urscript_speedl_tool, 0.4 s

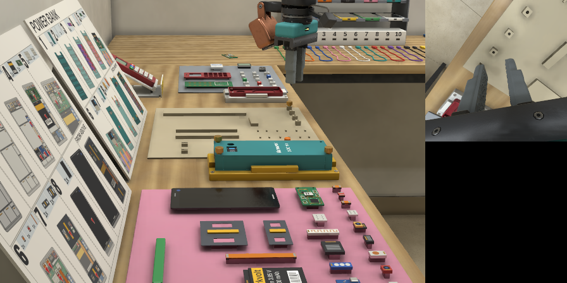R 183 295 1357, 0 100 0, -58 0 -81, 24. Camera 1208, 0 31 95, 100 -1 0

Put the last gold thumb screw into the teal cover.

speedl(in_tool([-0.029, -0.054, 0.062, 0.01, 0.01, -0.37]), a=5)
rq_move(199)
